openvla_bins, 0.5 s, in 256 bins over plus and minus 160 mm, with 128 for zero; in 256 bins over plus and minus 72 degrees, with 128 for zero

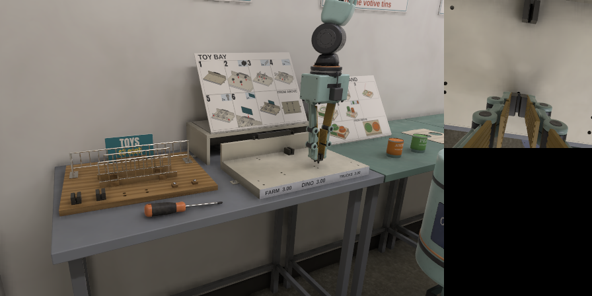R 305 9 1029, -1 95 30, 90 -13 41, 22. Base. Camera 411, 0 -95 -31

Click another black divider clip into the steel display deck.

128 143 132 128 128 128 0 128 128 128
